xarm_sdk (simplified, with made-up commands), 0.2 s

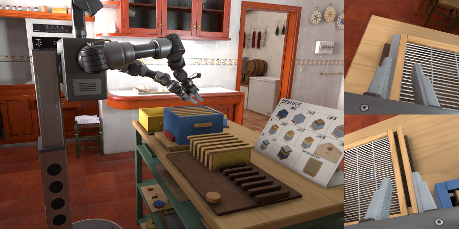R 737 -28 208, 68 -1 -73, -13 -98 -11, 30. L 864 226 135, 81 -11 -58, -13 -99 0, 30. Base. Camera -128 -1323 470, 45 86 -23, 89 -46 1
right.set_servo_cartesian([737.0, -28.4, 208.4, -171.2, -42.2, -13.6])
right.set_gripper_position(235)
left.set_servo_cartesian([863.7, 225.8, 134.7, 180.0, -54.7, -7.7])
left.set_gripper_position(235)
base.move(0.0, 0.0, 0.0)

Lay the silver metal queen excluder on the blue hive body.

right.set_servo_cartesian([767.3, -3.8, 174.8, -170.2, -44.2, -14.3])
left.set_servo_cartesian([865.3, 226.0, 131.7, 180.0, -54.9, -7.6])
